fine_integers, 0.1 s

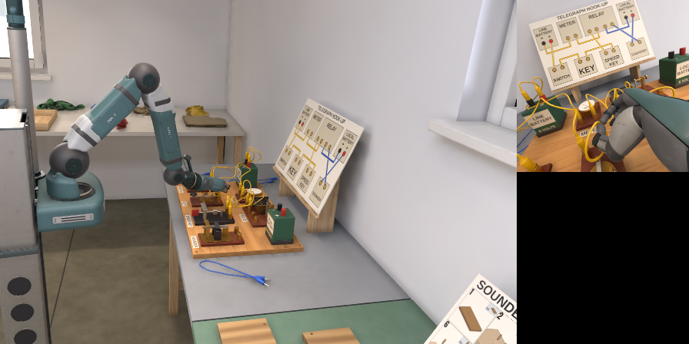R 600 142 90, 52 67 -53, 79 -61 0, 0, tips 18 37 107, 19 54 109, 6 43 73. Base. Camera 38 -1443 755, 39 86 -33, 92 -39 7
59960,14223,8965,-21729,-10730,-12089,0,1784,3717,10666,1879,5374,10861,626,4335,7253,0,0,0

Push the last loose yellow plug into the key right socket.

59996,14258,8803,-21744,-10719,-12087,0,1995,5250,9682,2236,3893,9810,627,4338,6897,0,-1,-1
